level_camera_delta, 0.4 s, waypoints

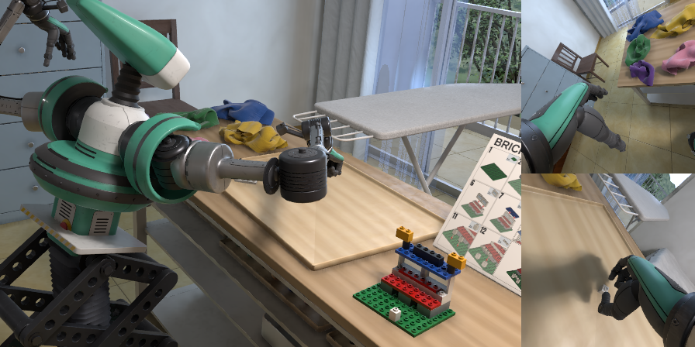R 195 683 1561, 0 100 0, 44 0 90, 15, tips 17 26 106, 17 68 108, 6 44 74, -10 41 66, -21 39 59. L -571 430 1816, -2 100 -1, -35 -2 -94, 96, tips 15 12 123, 21 -106 124, 4 -106 125, -13 -107 122, -28 -104 102. Base. Camera 719, 2 39 92, 100 -5 0

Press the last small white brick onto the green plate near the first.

R507512498500500499500t500500500i501500500m500500500r500500499l500500500 L500500500 B500500500
